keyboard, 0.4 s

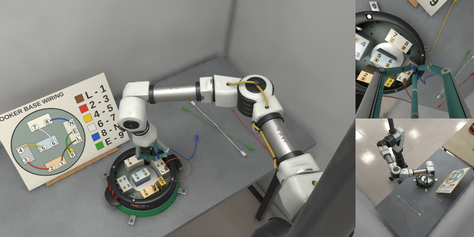R -62 1021 684, 21 96 17, 75 -27 60, 20, tips 0 -16 199, 14 8 199, -14 8 199. Base. Camera 1127, 1 77 64, 100 -1 0

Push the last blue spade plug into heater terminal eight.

> d2 r38 w1 x1
